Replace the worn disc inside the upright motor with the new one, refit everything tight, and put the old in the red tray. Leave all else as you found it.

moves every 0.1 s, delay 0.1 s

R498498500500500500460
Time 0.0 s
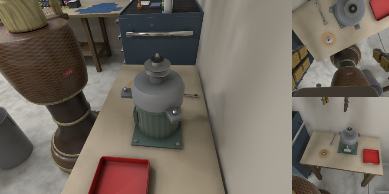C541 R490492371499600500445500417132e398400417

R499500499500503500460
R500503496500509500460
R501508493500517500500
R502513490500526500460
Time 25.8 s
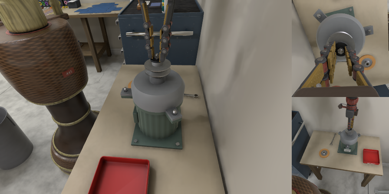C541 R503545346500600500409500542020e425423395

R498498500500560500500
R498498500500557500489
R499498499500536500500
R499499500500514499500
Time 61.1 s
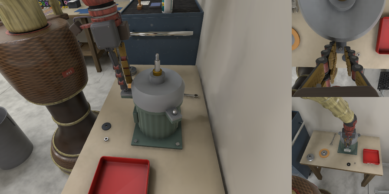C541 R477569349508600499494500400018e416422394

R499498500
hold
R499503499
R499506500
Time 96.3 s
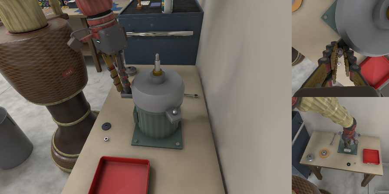C541 R477573349514599498570489429012e411428396

R499498500491443501500
R499498500491443502500
R499498500492442503500
R499498500493443506510
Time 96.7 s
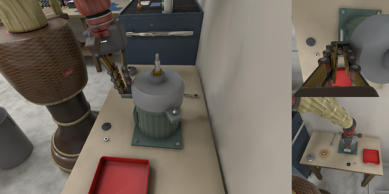C541 R477573349514599498599486505012e410429397

R499499500495459506508
R499499500498481503500
hold
hold
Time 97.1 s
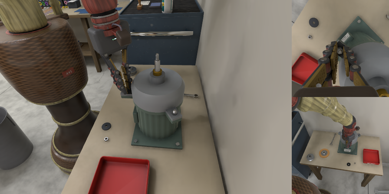C541 R477573349508600499580494559012e412430397

hold
R499498499500501499500
R499495500501517499500
R498492500503539499500
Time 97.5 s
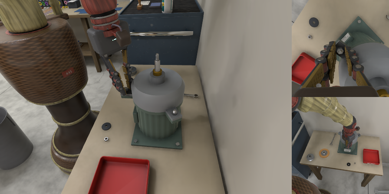C541 R477573349509600499580494559020e412430397

R498492500505553499500
R498494499505557499500
R498498500506558499500
R498499500506558499500
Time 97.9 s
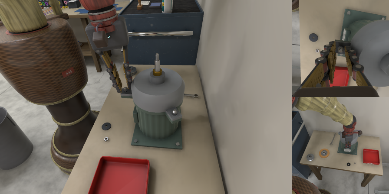C541 R477571349509600499600491497020e411428397

R500499497505559499500
R500499497505558499500
R501501500505558499500
R500504501506557499490
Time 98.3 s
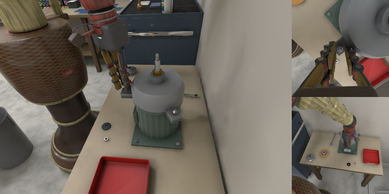C541 R477571349509600498564493423020e412428397

R499505501504541499500
R499502500502519500500
hold
hold
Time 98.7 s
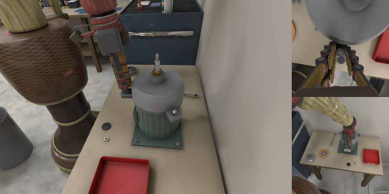C541 R477573349509600499511498401017e413429396

R498498501500500500495
hold
hold
R498498501500499500500
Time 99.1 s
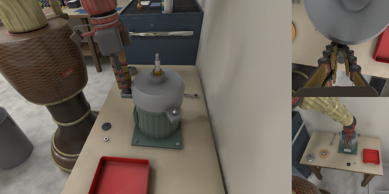C541 R477573349509600499510498401012e413429396

R498498501498483499500
R498498501496461499500
R498498501494447498500
R498497501492444497500
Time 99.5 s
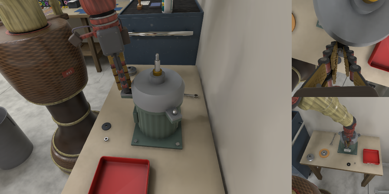C541 R477573349510599499544494410012e412428396

R498497501491444497500
R498497501491443499500
R498497500491442501500
R498497500491442501500
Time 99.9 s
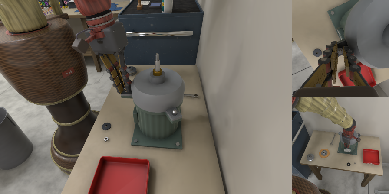C541 R477573349515599498591486461012e410428397

R499497500492442503500
R499498500493442506510
R499498500495456506508
R499498500498479503500
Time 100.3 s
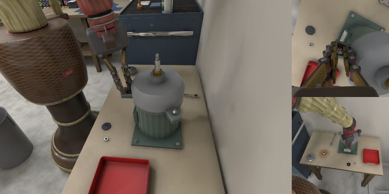C541 R477573349511599499590491543012e411429397

hold
hold
R499499499500500499500
hold
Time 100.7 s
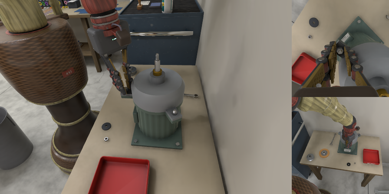C541 R477573349508600499580494559020e412430396

R499496500501514500500
R498492501503537500500
R498492501505553499500
R498494500505558499500
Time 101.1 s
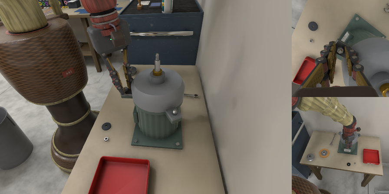C541 R477572349508600499592493539020e412429397

R498497499505558499500
R498498499505557499500
R499499497505558499500
R500499494505559499500
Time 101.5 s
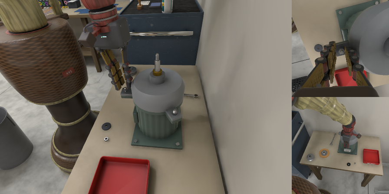C541 R477571351508600499591492458020e412428397

R500501497506558499500
R500503501505557499490
R499504502504543499500
R499502502502521499500
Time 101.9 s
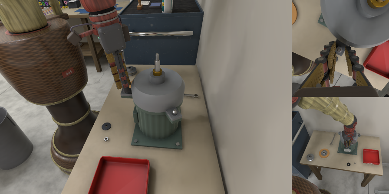C541 R477572349508600499529497404020e413428396

Re495516504
R499499500500501500500
hold
R499499501500500500496
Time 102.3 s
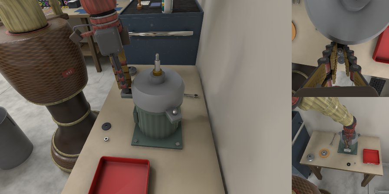C541 R477573349509600499511498401013e413429396

hold
R499499501500499500500
R498499501498485500500
R498498501496463499500
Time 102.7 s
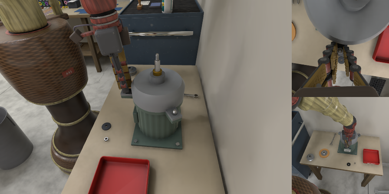C541 R477573349509600499511498401012e413429396

R498498501494448498500
R498498501493445497500
R498498501492444497500
R498498501491443499500
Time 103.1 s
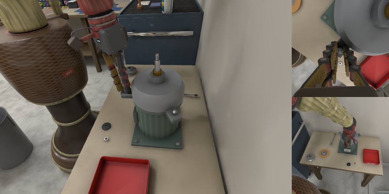C541 R477573349513599498567490427012e411429397

R499498500491442500500
R499498500491442501500
R499498500492443503500
R499498500493443506500
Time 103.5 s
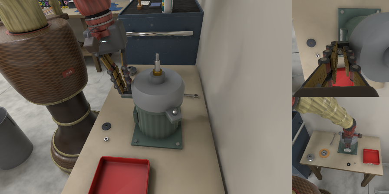C541 R477573349515599499599485501012e410429397

R499498500495455506500
R499499500497477503500
R499499499499493500500
hold
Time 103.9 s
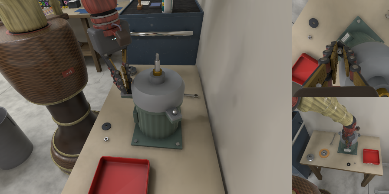C541 R477573349508600499581494559012e412430397

hold
Re493513505
hold
Re495510504
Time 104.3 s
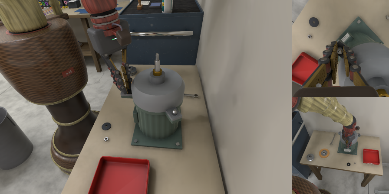C541 R477573349508600499580494560012e411431397

hold
Re498506502
hold
hold
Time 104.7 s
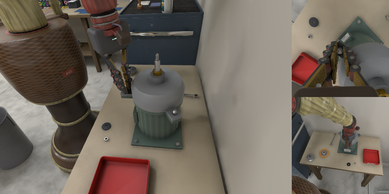C541 R477573349508600499580494560012e410433398

R499498500500500500500
hold
hold
hold
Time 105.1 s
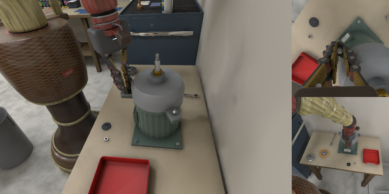C541 R477573349508600499580494560012e410433398

R499499500500500500510
R499499500500500500508
hold
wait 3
R498496500501509499500
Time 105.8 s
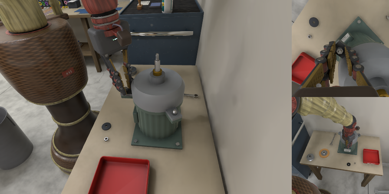C541 R478573349508600499580494560020e410433398

R498493500502531499500
R497491499504549499500
R498494500505557499500
R498497499505558499500
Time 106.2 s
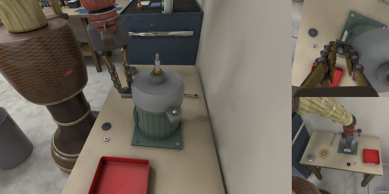C541 R477571349509600499598492515020e410431398

R498499500505558499500
R499498499505558499500
R500498496506558499500
R500501498506558499500
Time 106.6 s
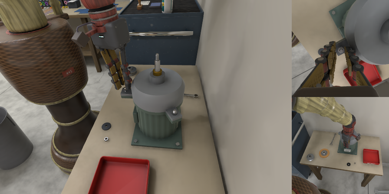C541 R477571349509600499577492437020e410430398

R500504500505558499500
R500505502504549499490
R500502501503528499500
R499499500501509500500
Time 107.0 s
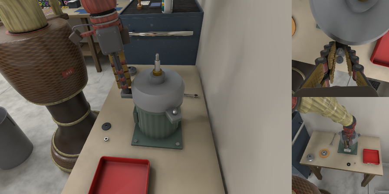C541 R477573349509600499514497401020e411431397

hold
hold
hold
R499498501500500500496
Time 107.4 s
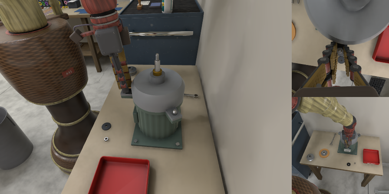C541 R477573349508600499511498401013e411431397

hold
R499498501499493500497
R499498501498475500497
R499498501497459500497
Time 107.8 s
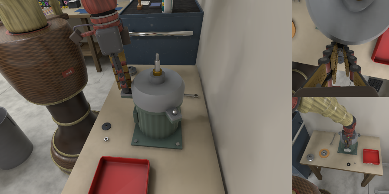C541 R477573349508600498518497402012e411431397

R499498501496452500500
R499498501495452501500
R499498500495452501497
R499498500496459500497
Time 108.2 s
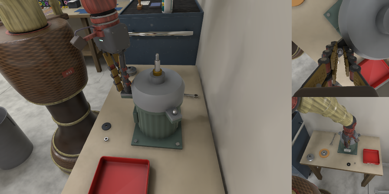C541 R477572349508600499576493435012e411431397

R499496500498477500497
R498495500499493500497
R499496500500499500497
R499498500500500500497
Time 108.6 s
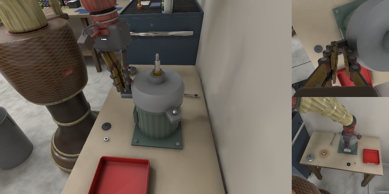C541 R477572349509600499591492460012e411430397

R499499500500500500497
hold
R498496500
R497490500
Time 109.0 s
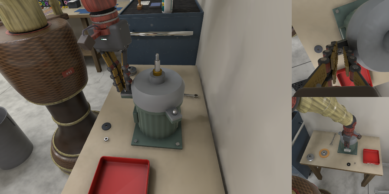C541 R477572349509600499591492460012e411430397

R493485499500502500500
R485485498500504500500
R480489492501508500500
R477498483502517501500
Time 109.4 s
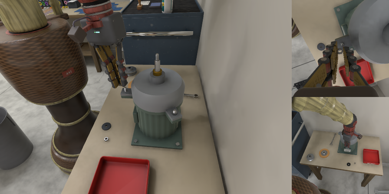C541 R474567349509600498590491457012e408427399

R478509475503526502500
R478525472503532502500
R478536471502536502500
R478542473502538502500
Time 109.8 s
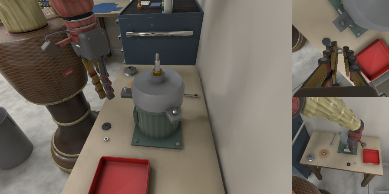C541 R465573338506600500567496426012e407430393

R479544475502539502500
R479545475501539502500
R480545476500538502500
R481543477500535502500
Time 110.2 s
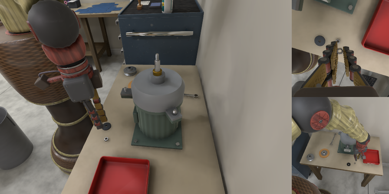C541 R456593327502600501517500401012e410441381

R484541482500529502500
R490537489499519501500
R495530495499509500500
R499519499499503500500
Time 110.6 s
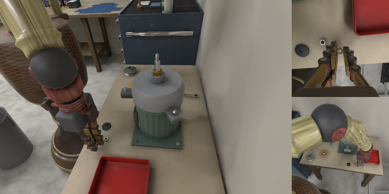C541 R450610321500600501481501402012e412454370

R500510501
hold
hold
R500499501500500500500
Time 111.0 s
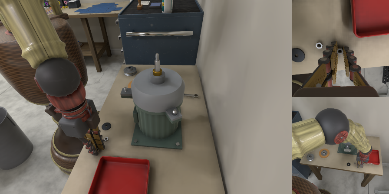C541 R450613320500600500480500402012e414458369

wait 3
R499498501
hold
hold
R500498501
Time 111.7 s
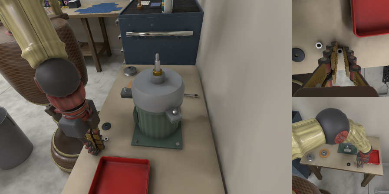C541 R450613320500600501480501402012e413458369

R500498501500500500508
hold
hold
hold
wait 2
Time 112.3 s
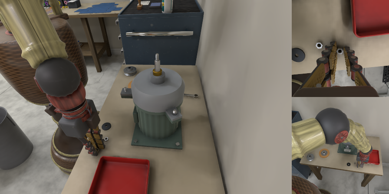C541 R450613320500600501480501402019e413458369

hold
hold
R501491501499501500500
R502482501499504500500
R507474501500512500497
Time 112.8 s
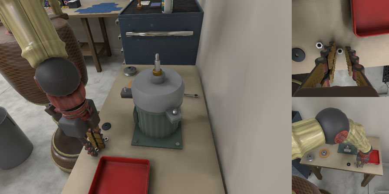C541 R450613320500600500479500402020e413457369

R511472502501522500497
R518468501501531500500
R521466502501537500497
R523463502501540501500
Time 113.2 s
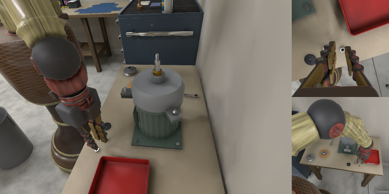C541 R455602320500600501452500412019e413451372

R522464502502541501500
R522463501501541501500
R522463501501541501500
R522463501501541501500
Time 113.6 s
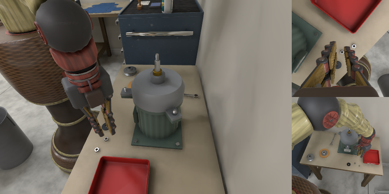C541 R465587321499600502412500453017e415444376

R522464502501541501500
R521464502501541502500
R522463501501541502500
R523464502501541502500
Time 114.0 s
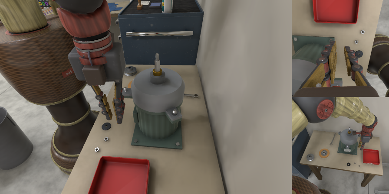C541 R474572321498600503401498511017e417439379

R523467502501541502500
R527474501500541502500
R532483502500541502500
R538493502500541502500
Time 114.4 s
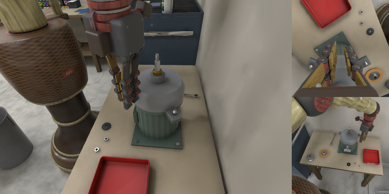C541 R485559321497600505424495565017e420436381

R540499502500541502500
R540504502500541502500
R538506502500539502500
R532512502500533502500
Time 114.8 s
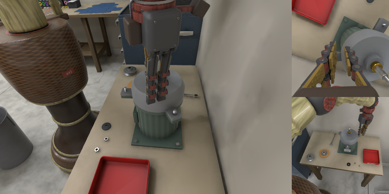C541 R502558321497600507473493596017e430444378

R524518501500526501500
R514521501500516500500
R505519500500507500500
R500510500
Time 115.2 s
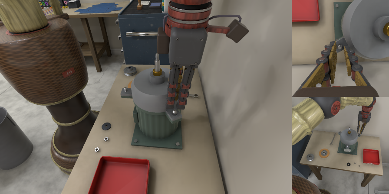C541 R513566322496600508511492599017e438454376

R498503500499501499500
hold
hold
R499503500
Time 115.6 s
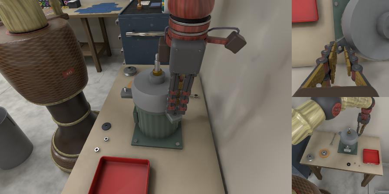C541 R513569322497600508514493599017e439455376

R499507500
R498509500
R498506500
R498505501
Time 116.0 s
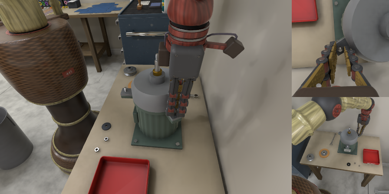C541 R513572322497600508513493599017e439457375

R499504501
hold
R499500500
hold
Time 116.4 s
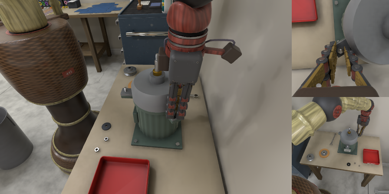C541 R513574322497600508513493599017e440458375

hold
R498499500500499500491
Re503512497
hold
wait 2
